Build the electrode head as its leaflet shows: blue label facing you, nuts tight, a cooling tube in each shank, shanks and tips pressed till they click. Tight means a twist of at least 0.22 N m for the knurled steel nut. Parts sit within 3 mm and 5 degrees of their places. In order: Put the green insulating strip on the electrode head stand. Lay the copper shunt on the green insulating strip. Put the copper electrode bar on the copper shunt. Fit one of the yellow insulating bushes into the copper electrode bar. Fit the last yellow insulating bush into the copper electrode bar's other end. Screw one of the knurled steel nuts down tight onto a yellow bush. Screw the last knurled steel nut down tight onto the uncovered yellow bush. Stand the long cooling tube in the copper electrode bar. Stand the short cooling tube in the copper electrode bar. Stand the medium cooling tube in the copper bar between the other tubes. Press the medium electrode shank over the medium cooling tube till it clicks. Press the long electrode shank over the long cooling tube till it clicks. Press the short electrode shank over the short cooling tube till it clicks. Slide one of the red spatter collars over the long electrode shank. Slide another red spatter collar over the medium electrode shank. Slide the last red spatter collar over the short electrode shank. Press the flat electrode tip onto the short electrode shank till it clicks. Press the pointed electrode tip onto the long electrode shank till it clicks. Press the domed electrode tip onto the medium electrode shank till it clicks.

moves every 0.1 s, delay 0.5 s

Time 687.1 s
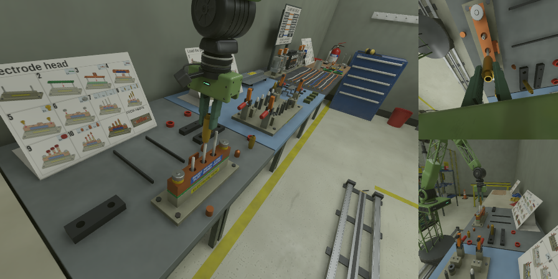C534 R505566356499600500421500561020e556414302

R500511500
R500518500
R500524500
R500528500
R500525500
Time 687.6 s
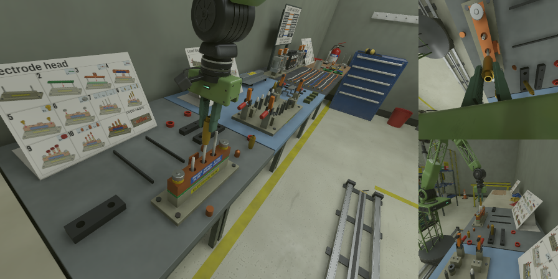C534 R505569356500600500421500561020e554415303

R500519500
R500512500
R501510500
R500509500
R500507500
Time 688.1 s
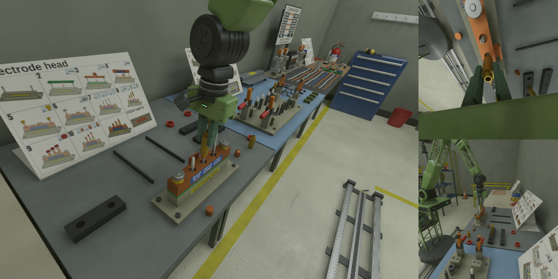C534 R505580356500600500421500561020e550420308

R500506500
R500507500
hold
hold
hold
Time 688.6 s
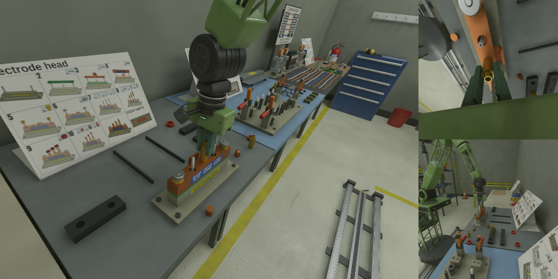C534 R505586356500600500421500561020e546424312

R500505500
R500503500
R500501500
hold
R500500500
hold
hold
hold
R500499500
hold
R500499500500500500511
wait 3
R499499500
R500492500
R500483500
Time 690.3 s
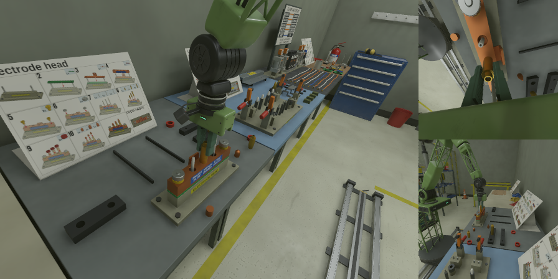C534 R505586356500600500421500561023e546424312

R500473502
R500468506
R502473515
R503483526500500500505
R503495539
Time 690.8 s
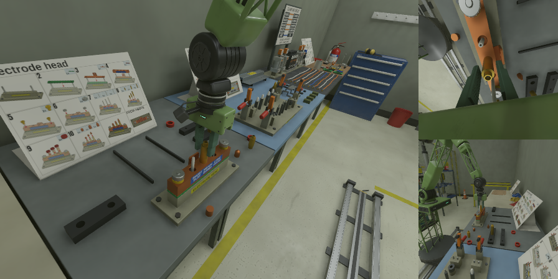C534 R505583356500600500421500561031e548422310

R504502549
R505508554
R504510555
R505511553
R505512553
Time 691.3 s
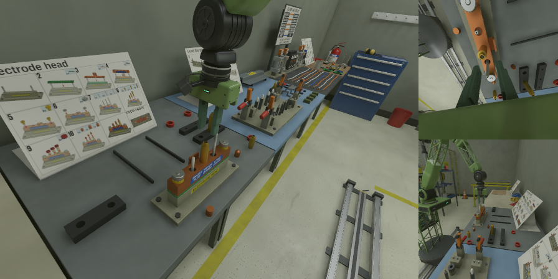C534 R505571362500600500421500561031e554418308

R505513554
R504513554
R504513552
R504513549
R504513541
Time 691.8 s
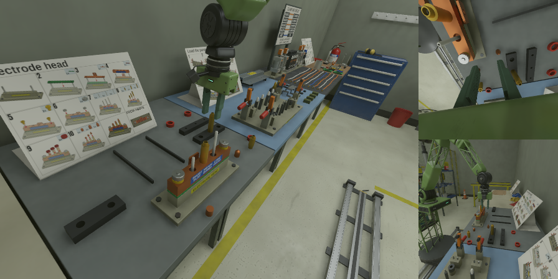C534 R509575392500600499421500561036e555430329

R502514529
R501513516
R501512507
R501508502
hold
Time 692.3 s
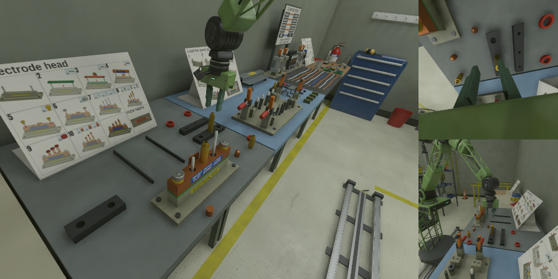C534 R512582420500600499421500561036e556444346

hold
hold
R499507499
R499515499
R499521500
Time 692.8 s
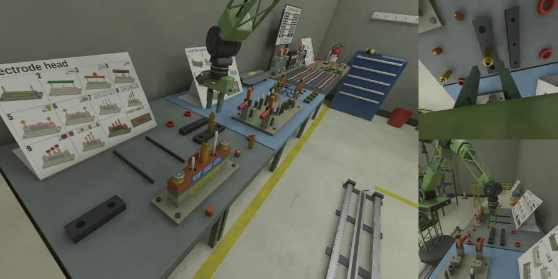C534 R512588426500600500421500561036e555449350

R500522500
R500518500
R500512500
R500505500
hold
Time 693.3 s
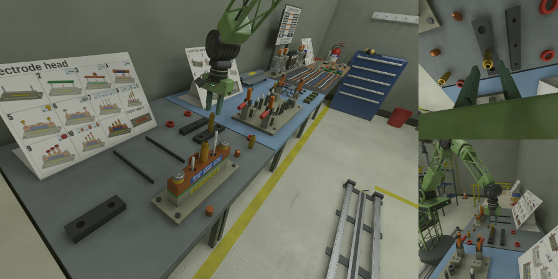C534 R512592426500600500421500561036e554451352

hold
R500500500500500499464
hold
R500500500
hold
